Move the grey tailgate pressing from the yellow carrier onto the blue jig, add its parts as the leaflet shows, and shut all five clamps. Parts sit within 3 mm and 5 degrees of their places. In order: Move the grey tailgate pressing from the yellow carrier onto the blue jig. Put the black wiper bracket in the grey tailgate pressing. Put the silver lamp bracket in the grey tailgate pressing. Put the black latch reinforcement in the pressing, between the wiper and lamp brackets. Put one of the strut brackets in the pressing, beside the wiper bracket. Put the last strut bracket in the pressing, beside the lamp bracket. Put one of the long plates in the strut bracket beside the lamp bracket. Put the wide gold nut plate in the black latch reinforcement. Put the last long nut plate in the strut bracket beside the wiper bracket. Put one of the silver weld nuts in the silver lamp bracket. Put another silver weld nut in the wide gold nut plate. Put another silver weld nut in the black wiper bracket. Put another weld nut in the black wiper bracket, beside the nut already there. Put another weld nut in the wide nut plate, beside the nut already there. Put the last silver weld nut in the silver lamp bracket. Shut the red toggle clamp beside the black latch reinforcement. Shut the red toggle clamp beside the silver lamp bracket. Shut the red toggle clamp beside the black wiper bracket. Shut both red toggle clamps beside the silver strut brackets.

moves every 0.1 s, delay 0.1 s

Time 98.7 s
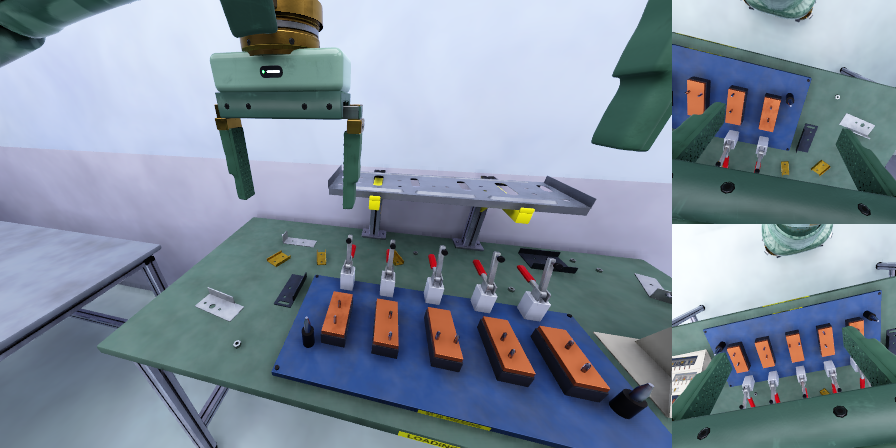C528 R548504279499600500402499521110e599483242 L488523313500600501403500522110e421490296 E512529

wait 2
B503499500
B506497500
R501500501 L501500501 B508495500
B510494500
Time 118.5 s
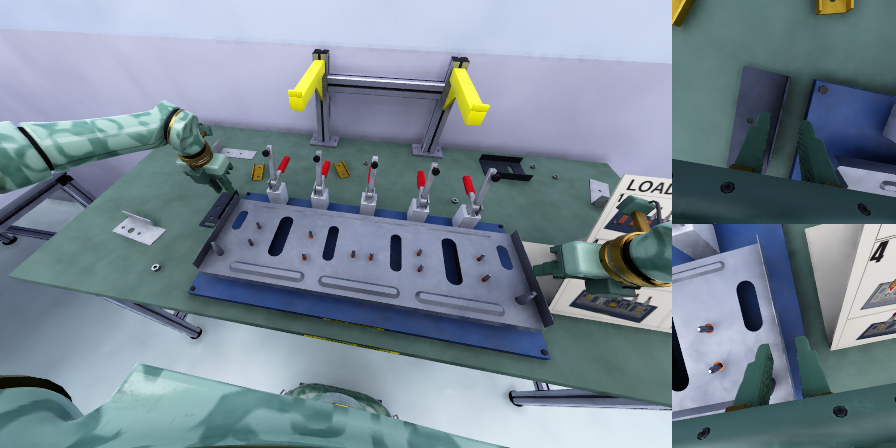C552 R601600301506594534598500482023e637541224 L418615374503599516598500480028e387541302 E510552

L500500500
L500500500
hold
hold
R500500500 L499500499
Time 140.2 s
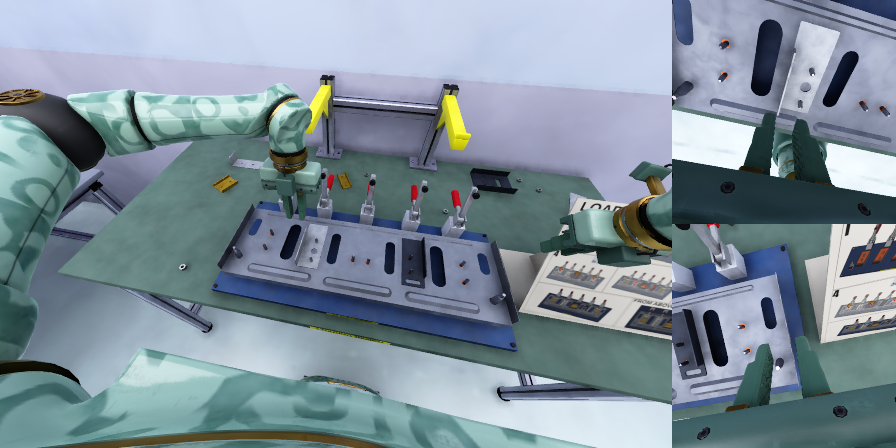C552 R602591309506594534598500482023e637546230 L476600338498599483598499482018e412537319 E510552

B496474533
B495470539
B494466543
B494462547
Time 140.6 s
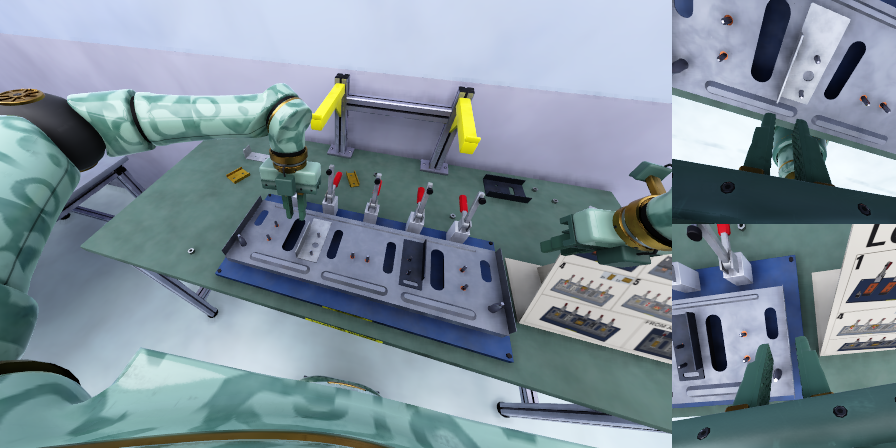C552 R602591309506594534598500482023e638546232 L476600338498599483598499482018e412537317 E510552

B494459552
B494456556
B493453558
B493452561
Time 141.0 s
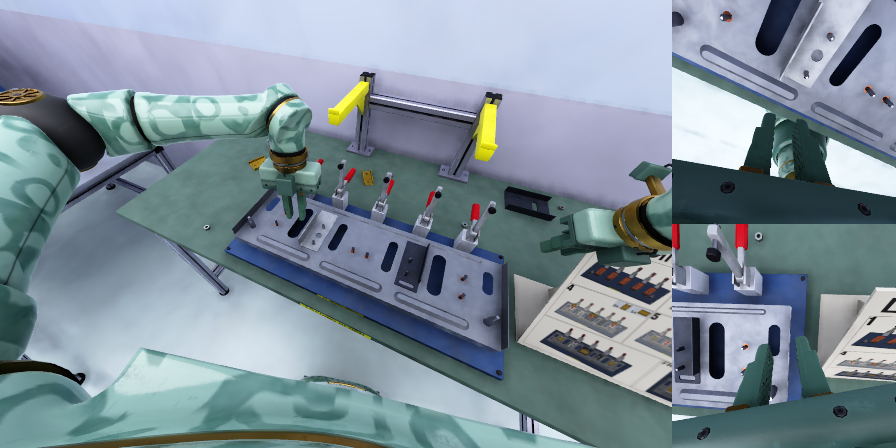C552 R602591309506594534598500482023e636546230 L476600338498599483598499482018e412537319 E510552

B493450563
B493449564
B493448565
B493448565
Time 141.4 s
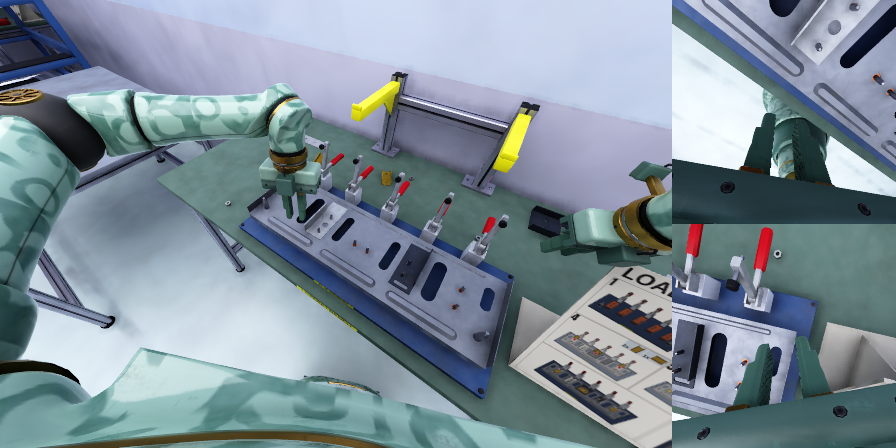C552 R602591309506594534598500482023e636546230 L476600338498599483598499482018e412537319 E510552

B493448565
B493449564
B493451562
B493453560
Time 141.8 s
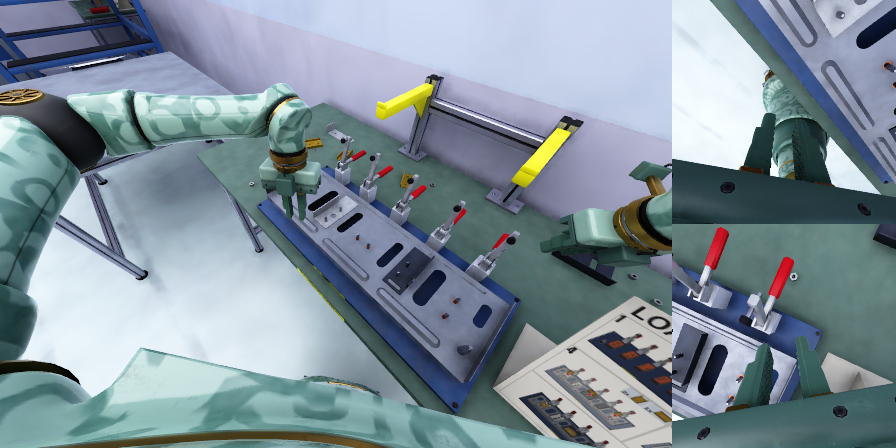C552 R602591309506594534598500482023e636546230 L476600338498599483598499482018e412537319 E510552

B493454557
B494457554
B494460550
B494463546
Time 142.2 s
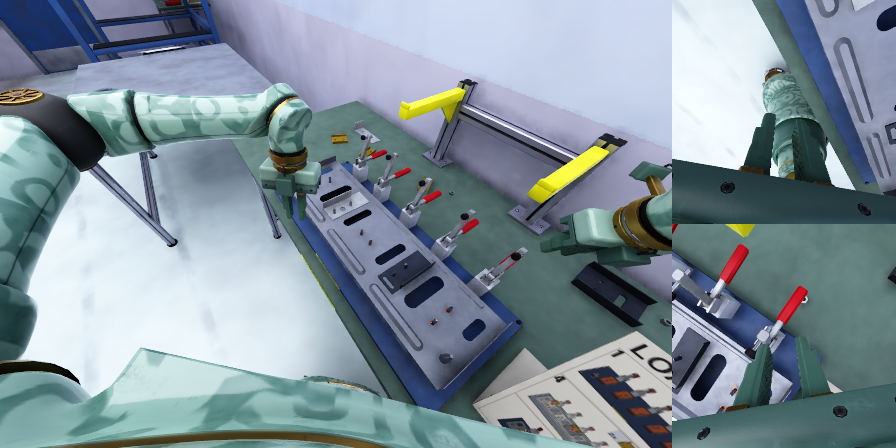C552 R602591309506594534598500482023e636546230 L476600338497599483598500482018e411537319 E510552

B495467541
B496472536
B496476531
B496480525
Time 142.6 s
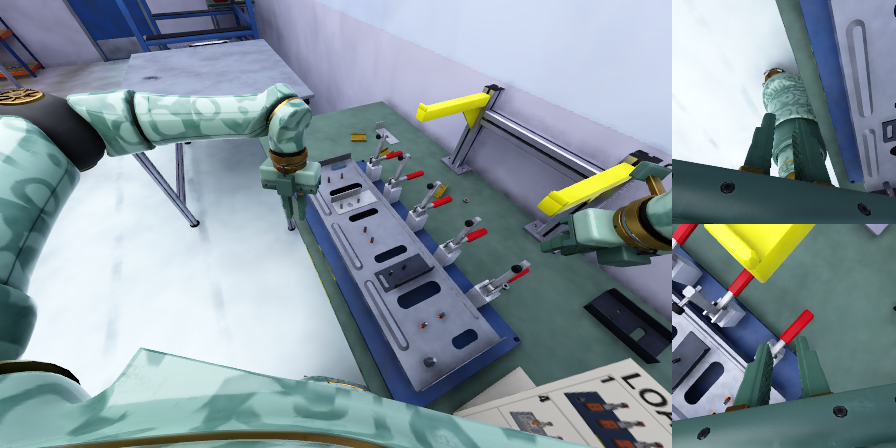C552 R602591309506594534598500482023e636546230 L476600338497599483598500482018e411537319 E510552

B497485519
B498490513
B499494507
hold
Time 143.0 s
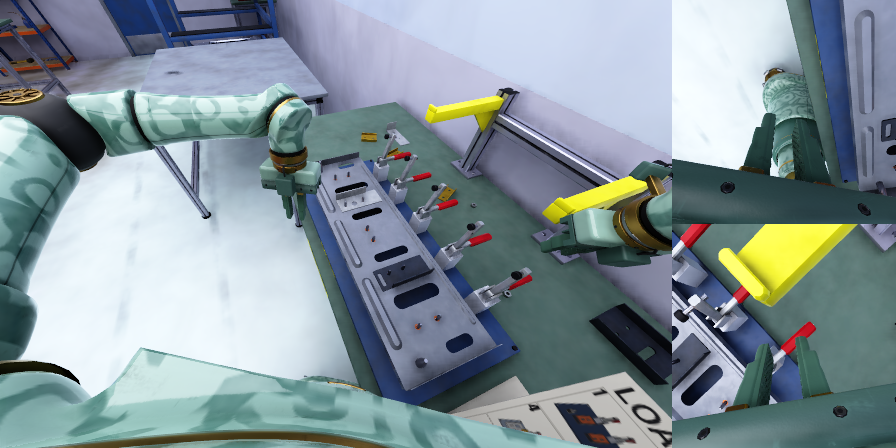C552 R602591309506594534598500482023e636546230 L476600338497599483598500482018e411537319 E510552

hold
hold
R511503495499499500540
R525508489499497500540
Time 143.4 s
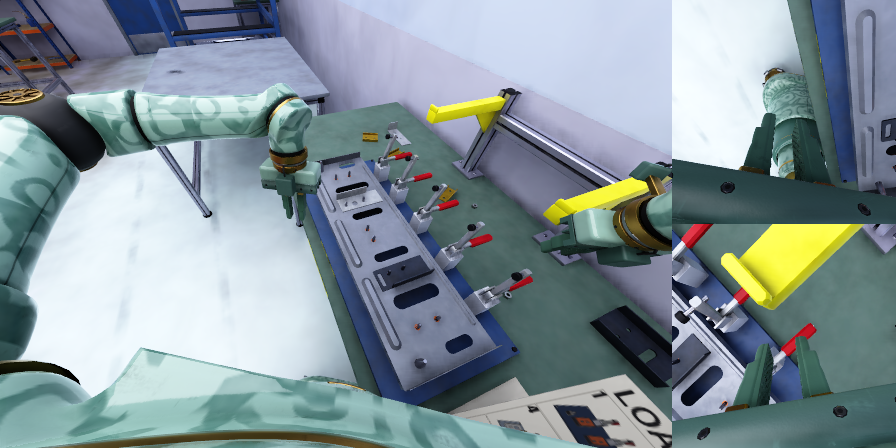C552 R602591309506594534598500482023e636546230 L476600338497599483598500482018e412537319 E510552

R536512484499495499540
R542515481498493499540
R544518481497492500540
R543520481496491500514
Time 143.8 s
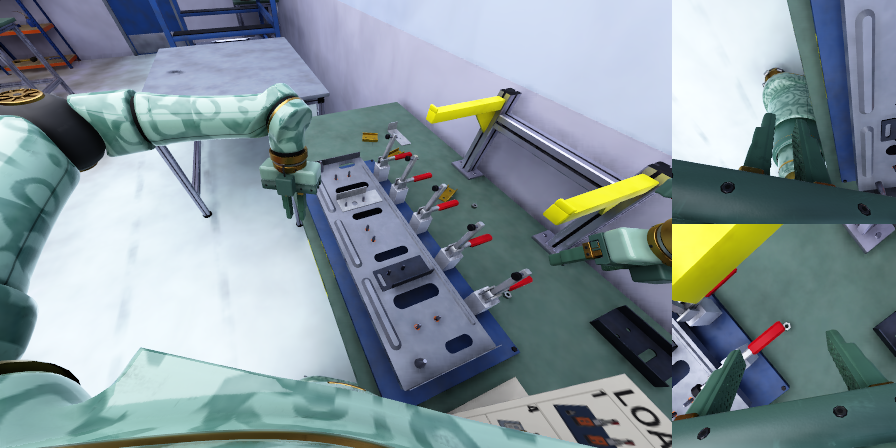C552 R616596303504595531599499490095e637538218 L476600338497599483598499482018e412537319 E510552

R542521481496490499500
R542522481497490499500
R541524481497490499500
R541525481497490499500
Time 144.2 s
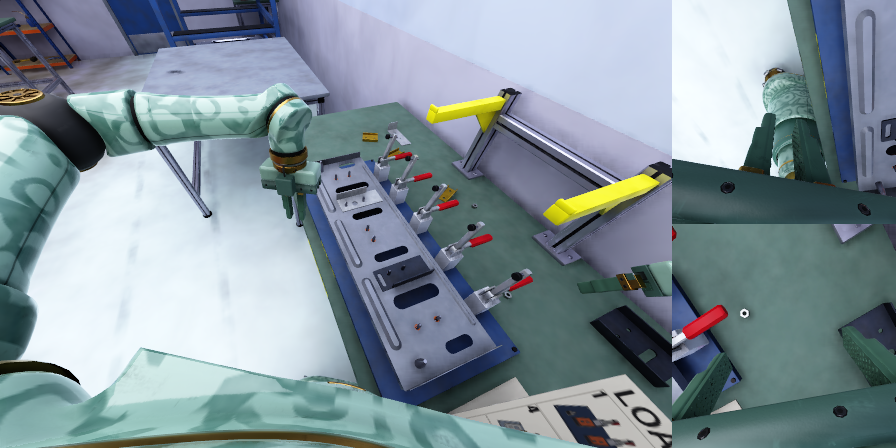C552 R635605295500596527600498504109e636532211 L476600338498599483598499482018e412537319 E510552

R540526482497490500500
R539527482497490500500
R538528483497491499500
R537528483497491499500
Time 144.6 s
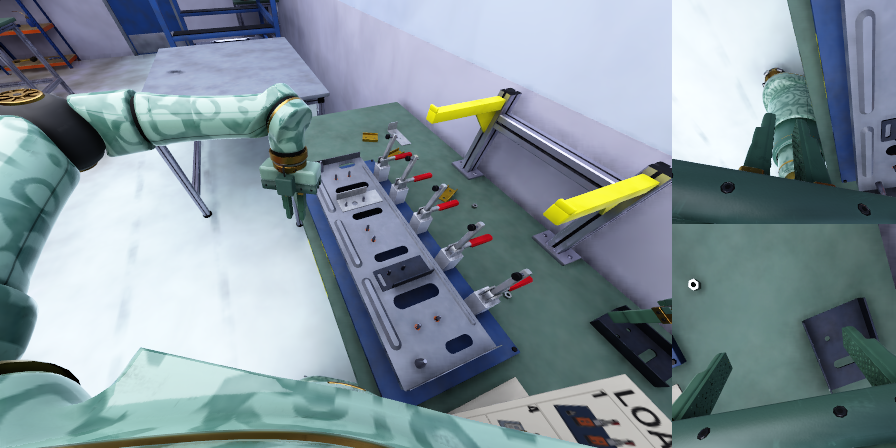C552 R653617287497598522598499520109e636534212 L476600338497599483598499482018e412537319 E510552

R536529484498491500500
R535530484498492500500
R529525487498495500500
R521518491499497500500
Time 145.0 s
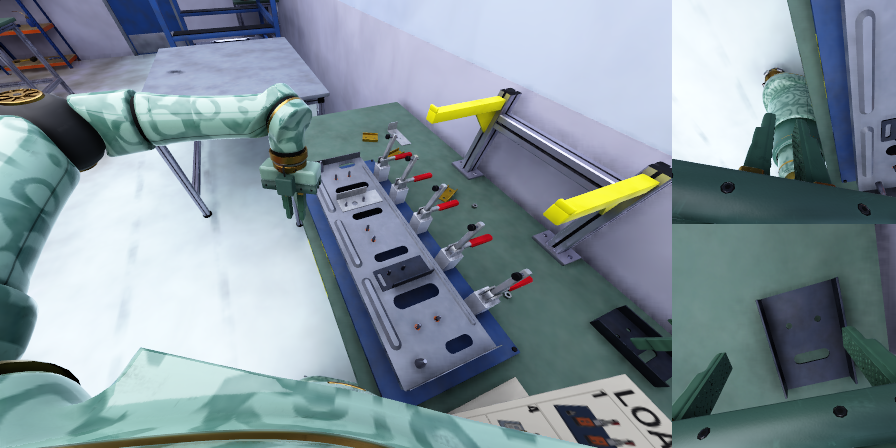C552 R670630280494598518595500532109e636543218 L476600338497599483598499482018e412537319 E510552

R511509495500498499500
R503503498
hold
hold
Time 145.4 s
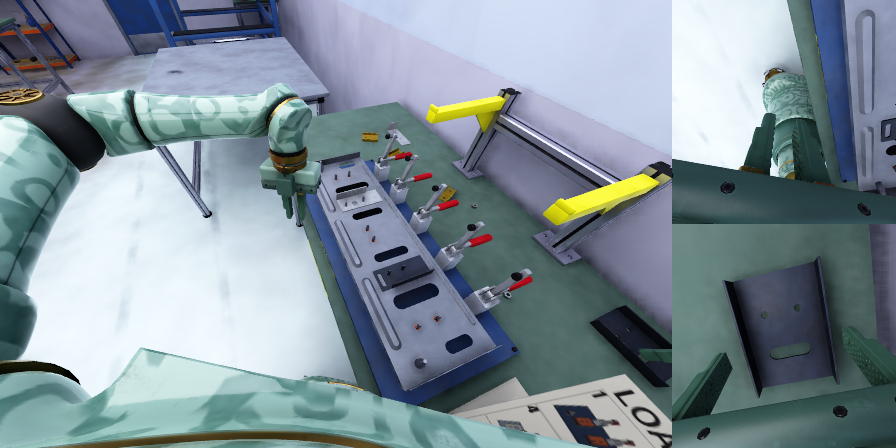C552 R676635277494598517594500535109e636547221 L476600338497599483598500482018e412537319 E510552

hold
hold
R500499501
hold
hold
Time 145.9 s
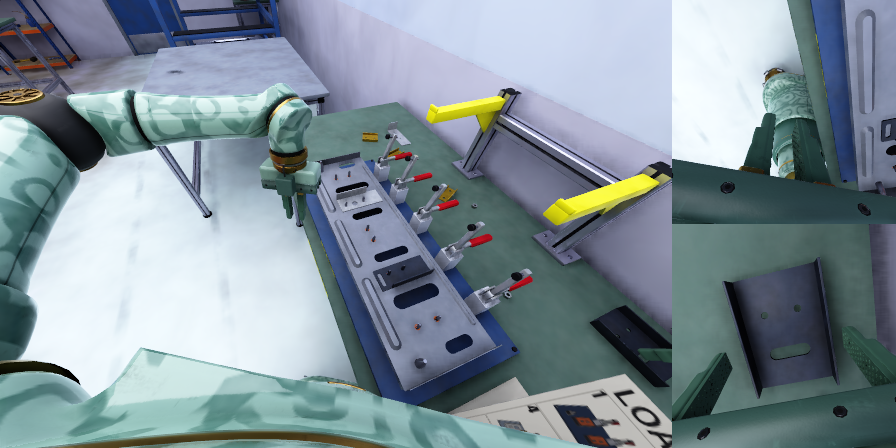C552 R676635277494598517594500535109e636547221 L476600338497599483598500482018e412537319 E510552

hold
R500509502
R499518503499500500500
R499521503
R499519503
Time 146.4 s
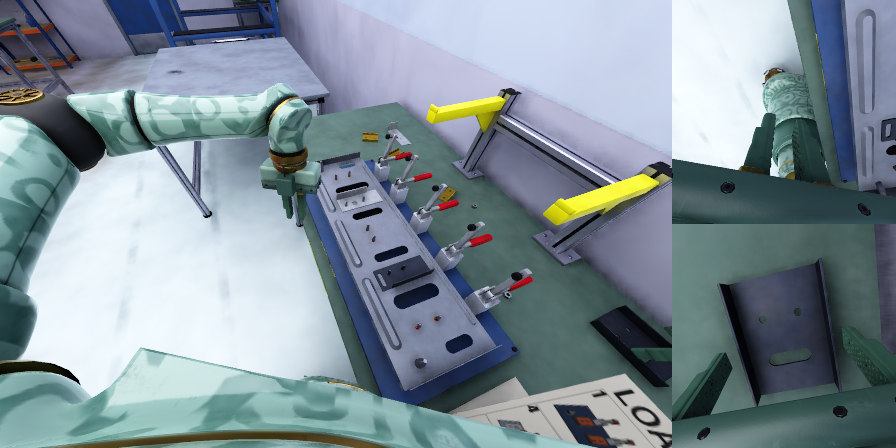C552 R676639278494598516594500535109e636551224 L476600338497599483598500482018e412537319 E510552

R499514502
R499509501
hold
hold
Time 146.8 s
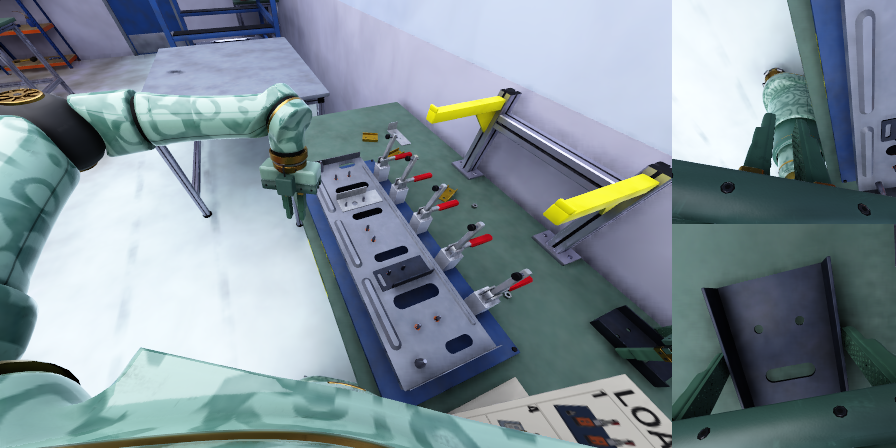C552 R675646279494599516594500535109e635556227 L476600338497599483598500482018e412537319 E510552

R500499500
hold
R500500500500500500460
R500500500500500500460
R500499500500500500460
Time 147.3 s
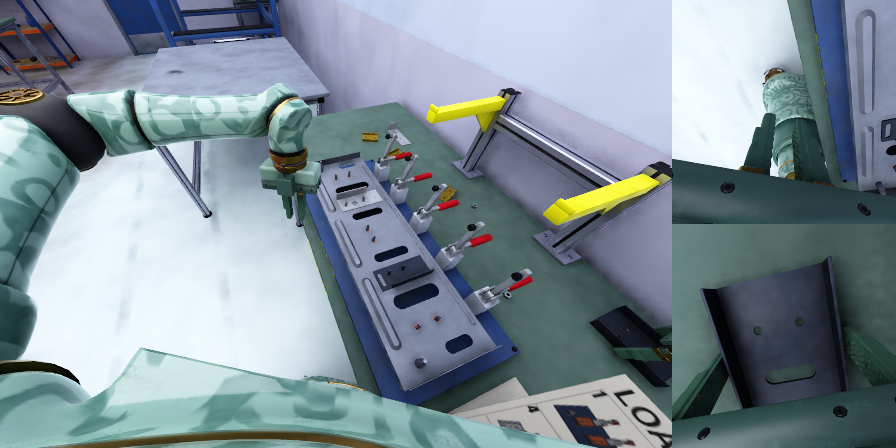C552 R676646279494599516594500535101e635556227 L476600338497599483598500482018e412537319 E510552

R500499500500500500490
R500499500500500500490
R500499500500500500490
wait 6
R500499499
hold
hold
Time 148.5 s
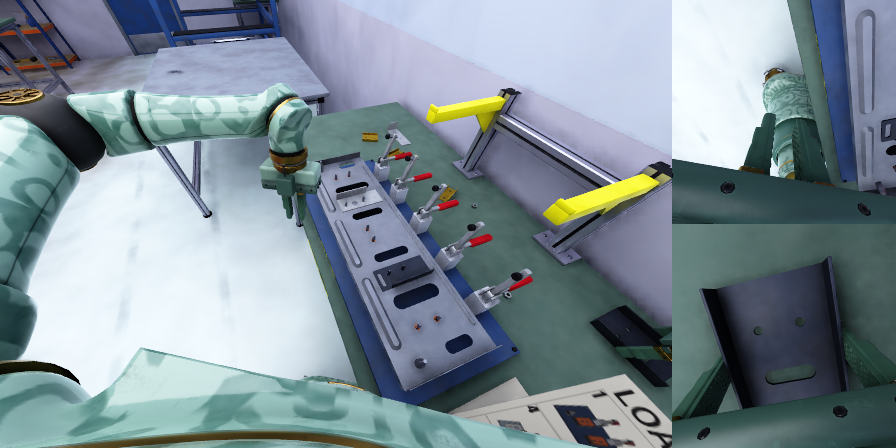C552 R676646279494599516594500535100e635556227 L476600338497599483598500482018e412537319 E510552

R500496499
R500492498
R500486497
R499480497
